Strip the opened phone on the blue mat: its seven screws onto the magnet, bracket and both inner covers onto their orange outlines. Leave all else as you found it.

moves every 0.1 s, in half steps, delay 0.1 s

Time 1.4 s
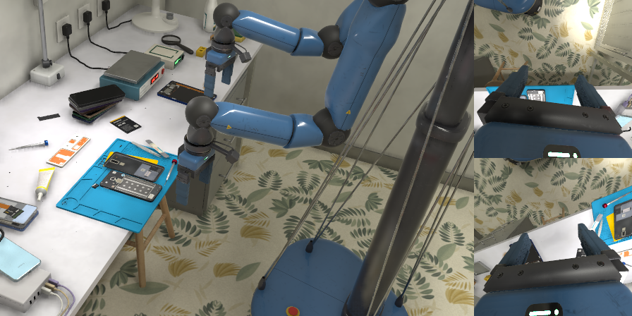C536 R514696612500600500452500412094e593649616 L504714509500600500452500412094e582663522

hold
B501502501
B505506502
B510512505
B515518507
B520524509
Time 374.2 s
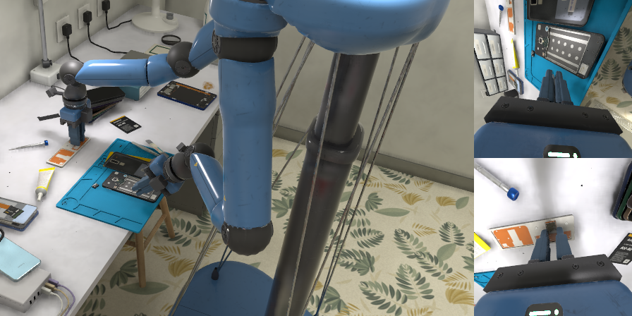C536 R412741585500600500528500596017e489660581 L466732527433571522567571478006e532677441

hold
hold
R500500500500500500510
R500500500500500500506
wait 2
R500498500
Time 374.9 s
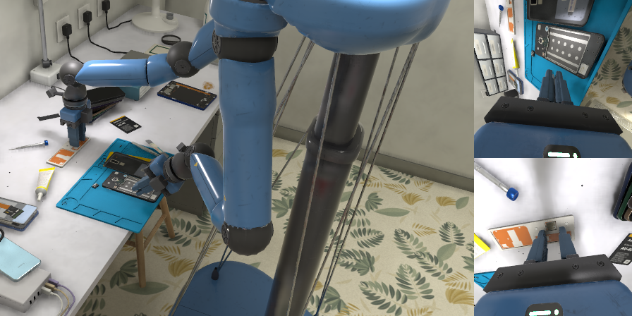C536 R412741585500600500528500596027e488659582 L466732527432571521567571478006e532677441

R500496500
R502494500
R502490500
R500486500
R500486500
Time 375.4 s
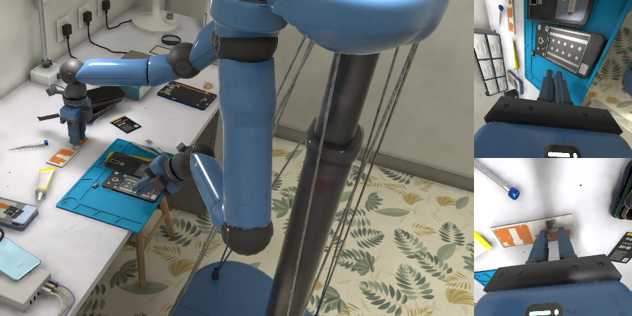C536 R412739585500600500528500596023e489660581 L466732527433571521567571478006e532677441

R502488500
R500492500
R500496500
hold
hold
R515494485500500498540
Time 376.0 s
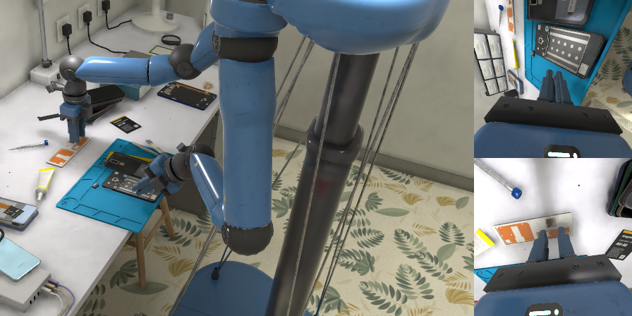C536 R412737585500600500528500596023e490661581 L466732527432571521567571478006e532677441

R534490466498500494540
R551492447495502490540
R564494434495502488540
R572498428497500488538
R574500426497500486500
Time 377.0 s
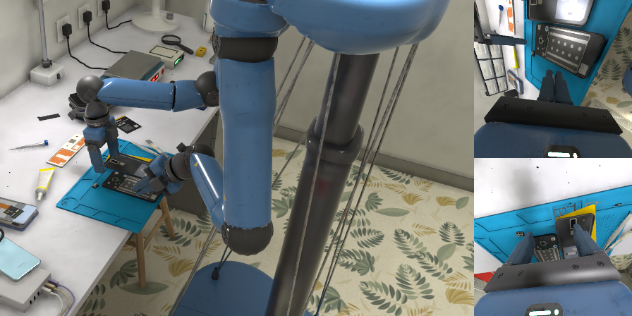C536 R442736554519598494530500595076e510675571 L466732527433571521567571478006e532677441

R542516457497502490500 L498502528
R528514472498500494500 L497504544
R517510483498500496500 L495504554
R508506492 L487506555
R504502498 L481506549
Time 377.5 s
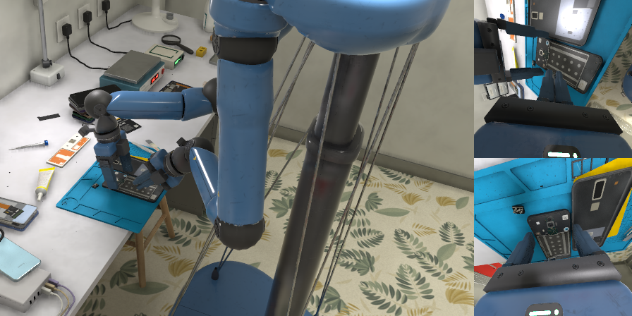C536 R453739544526596492531500595076e515677569 L465733536432570521567571479006e528680448

R502500500 L476506531
L473506518
L476504507
L484502505
L492500502
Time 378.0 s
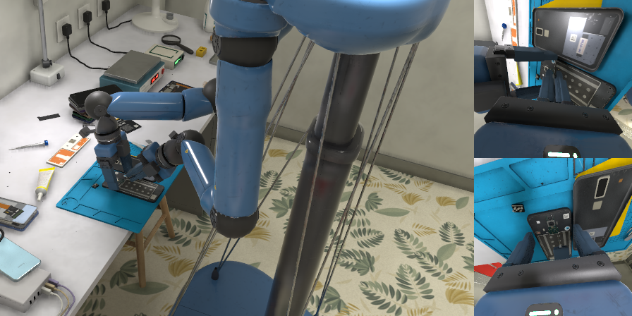C536 R453739543526596492531500595077e515677569 L458735544433571521567571478006e526683458

hold
hold
hold
hold
L500502500
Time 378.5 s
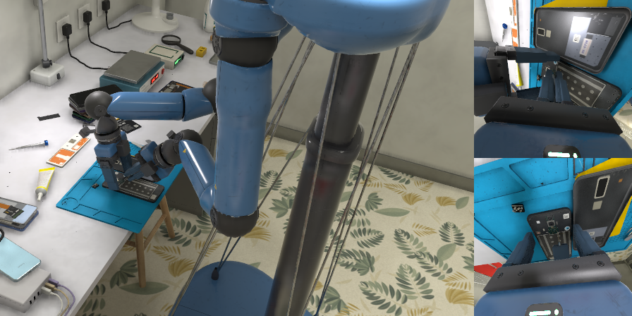C536 R453739543526596492531500595077e515677569 L457735545432571522567571478006e526683458

L498504500
L496504500
L494504502
L494504502
L494502502
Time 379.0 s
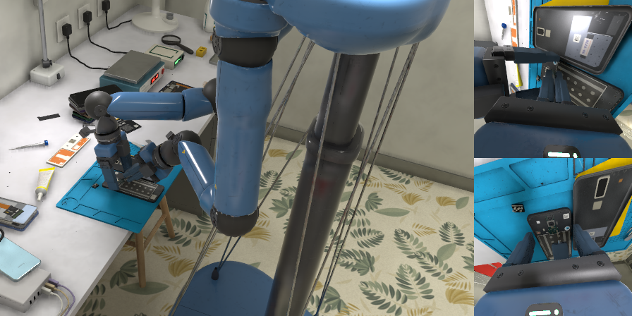C536 R453739543526596492531500595077e515677569 L457736545432571521567571478006e526683459

L494500502
L494500502
L492498502
R498500500 L492496502
R496500500 L494494502
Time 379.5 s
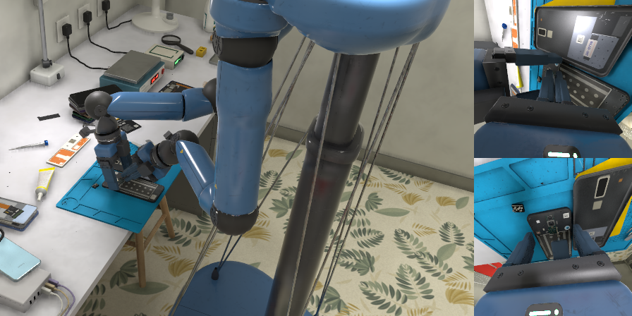C536 R453739543526596492531500595077e515677569 L455736545433571521567571478006e526683460

R494500502 L494494502500498500500
R494500502 L494496502
R494500502500498500490 L494498500
R494500502 L494498500
R494502502 L494498502
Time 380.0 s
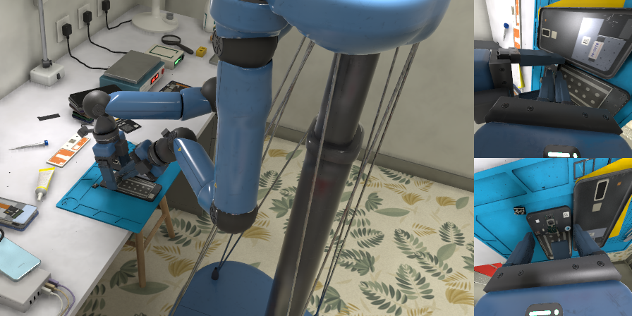C536 R452739544526596492530500595076e513676569 L453735546432571521568571479006e526684461

R494502502 L496498502
R494500500 L496498502
R494500500500500500494 L494500502
hold
R498500502 L498498500
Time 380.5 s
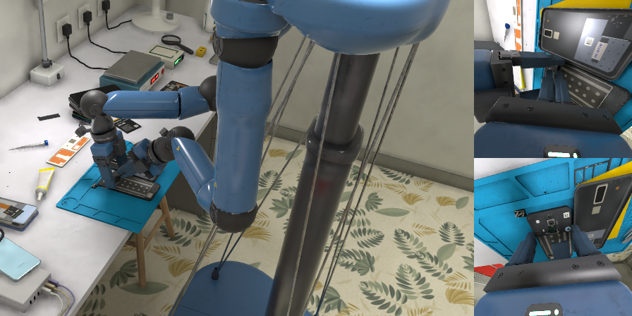C536 R450739544527596492530500595070e512675568 L452735546432571521567571479006e526684462

hold
hold
L500500500
L504500498
L519500491
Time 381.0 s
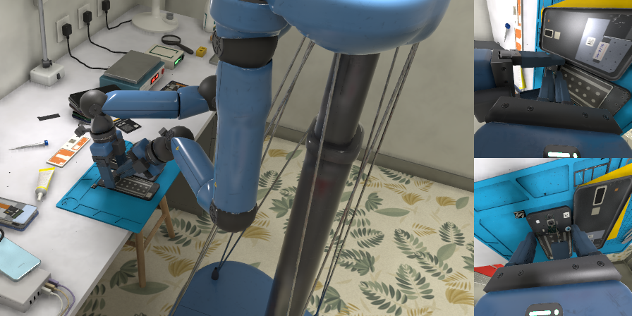C536 R450739544527596492530500595070e512675568 L452735546432571521567571479006e526684462

L537498482
L544496459
L543492439
L536490438
R500498498 L527492448
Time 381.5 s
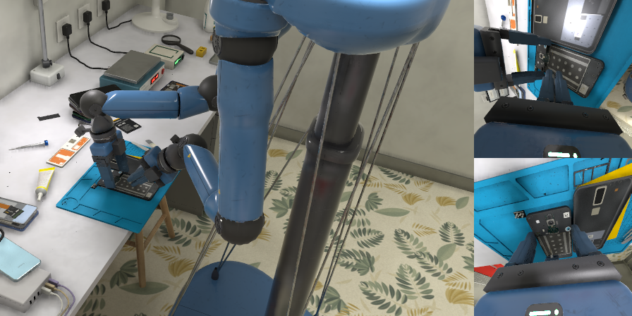C536 R450739544527596492530500595070e512675568 L462733536432571521567571479006e529681451

R500496500 L518496465
R500492500 L513496479
R500490500 L507498490
R500488500
R500486500
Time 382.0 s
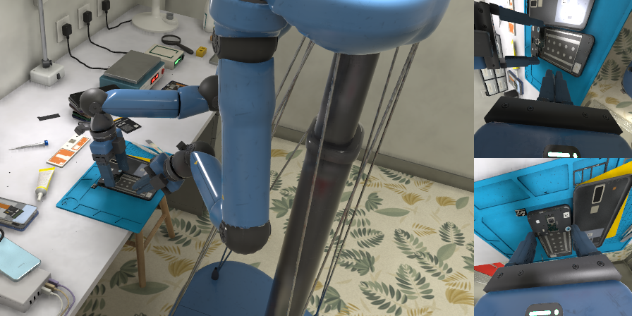C536 R450737544526596492530500595070e512675568 L466732529432571521567571479006e531678442

R500486500
R500490500
R500494500
hold
R500498500
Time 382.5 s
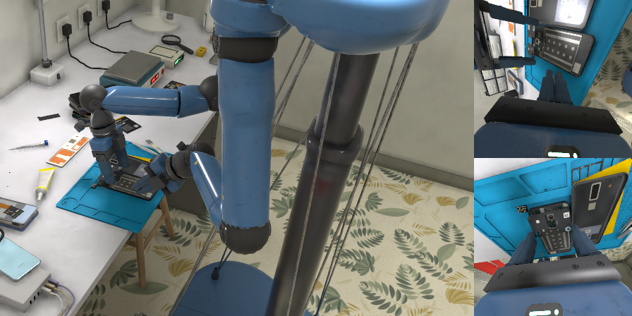C536 R450735544527596492530500595070e512675568 L466732529432571521567571479006e531678442

hold
hold
R484498509500500502500 L491488488
R465494520500500504500 L480474473
R448486529502502508500 L469466458
R434480536504502508500 L461464446
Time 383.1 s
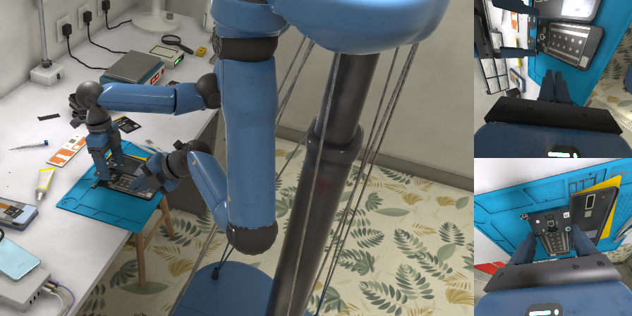C536 R445734547525597492530500595070e509674569 L463729525433571521568571479006e534677441

R428474540502500508500 L454466437
R428470540503500510500 L454468433
R432470538505500510500 L456470436
R438472534504500508500 L459474444
R448478529502500506500 L465480454
